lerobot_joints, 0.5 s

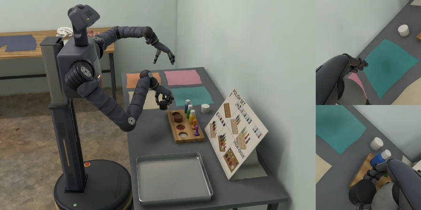R joints 41 9 -57 110 13 -99 51, 485 39 94, -1 0 -100, 98 20 -1, 44, tips 15 16 124, 24 76 125, 6 75 126, -10 42 56, -22 42 51. L joints 73 76 -61 124 69 -75 43, 489 310 242, 0 0 -100, -100 8 0, 96, tips 15 12 123, 21 -106 124, 4 -106 125, -13 -107 122, -28 -104 102. Torso joints 668. Base. Camera 473 -1658 1070, -1 86 -50, 100 1 -1
{"right_j1.pos": 41.5, "right_j2.pos": 8.9, "right_j3.pos": -57.3, "right_j4.pos": 109.5, "right_j5.pos": 13.3, "right_j6.pos": -98.5, "right_j7.pos": 51.2, "right_grip.pos": 46, "right_thumb_x.pos": 15.1, "right_thumb_y.pos": 16.2, "right_thumb_z.pos": 124.3, "right_index_x.pos": 23.7, "right_index_y.pos": 76.1, "right_index_z.pos": 125.5, "right_middle_x.pos": 5.8, "right_middle_y.pos": 75.3, "right_middle_z.pos": 125.5, "right_ring_x.pos": -9.9, "right_ring_y.pos": 42.1, "right_ring_z.pos": 56.0, "right_little_x.pos": -21.8, "right_little_y.pos": 41.8, "right_little_z.pos": 50.6, "left_j1.pos": 73.3, "left_j2.pos": 76.0, "left_j3.pos": -61.4, "left_j4.pos": 123.7, "left_j5.pos": 68.8, "left_j6.pos": -74.9, "left_j7.pos": 42.8, "left_grip.pos": 100, "left_thumb_x.pos": 15.0, "left_thumb_y.pos": 12.0, "left_thumb_z.pos": 123.1, "left_index_x.pos": 21.1, "left_index_y.pos": -105.7, "left_index_z.pos": 124.2, "left_middle_x.pos": 4.0, "left_middle_y.pos": -106.2, "left_middle_z.pos": 125.3, "left_ring_x.pos": -12.6, "left_ring_y.pos": -106.9, "left_ring_z.pos": 121.5, "left_little_x.pos": -28.1, "left_little_y.pos": -104.4, "left_little_z.pos": 102.2, "t1.pos": 667.6, "forward.pos": 0.0, "left.pos": 0.0, "turn_left.pos": 0.0}

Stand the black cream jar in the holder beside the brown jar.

{"right_j1.pos": 43.8, "right_j2.pos": 4.4, "right_j3.pos": -54.0, "right_j4.pos": 96.3, "right_j5.pos": 6.7, "right_j6.pos": -99.3, "right_j7.pos": 59.0, "right_grip.pos": 31, "right_thumb_x.pos": 16.0, "right_thumb_y.pos": 34.3, "right_thumb_z.pos": 121.3, "right_index_x.pos": 22.8, "right_index_y.pos": 68.0, "right_index_z.pos": 124.4, "right_middle_x.pos": 5.8, "right_middle_y.pos": 65.9, "right_middle_z.pos": 123.2, "right_ring_x.pos": -10.4, "right_ring_y.pos": 41.5, "right_ring_z.pos": 56.7, "right_little_x.pos": -21.3, "right_little_y.pos": 41.4, "right_little_z.pos": 50.9, "left_j1.pos": 73.3, "left_j2.pos": 76.0, "left_j3.pos": -61.4, "left_j4.pos": 123.7, "left_j5.pos": 68.8, "left_j6.pos": -74.9, "left_j7.pos": 42.8, "left_grip.pos": 100, "left_thumb_x.pos": 15.0, "left_thumb_y.pos": 12.0, "left_thumb_z.pos": 123.1, "left_index_x.pos": 21.1, "left_index_y.pos": -105.6, "left_index_z.pos": 124.2, "left_middle_x.pos": 4.0, "left_middle_y.pos": -106.2, "left_middle_z.pos": 125.3, "left_ring_x.pos": -12.6, "left_ring_y.pos": -106.9, "left_ring_z.pos": 121.5, "left_little_x.pos": -28.2, "left_little_y.pos": -104.4, "left_little_z.pos": 102.2, "t1.pos": 667.6, "forward.pos": -0.1, "left.pos": 0.0, "turn_left.pos": 0.0}
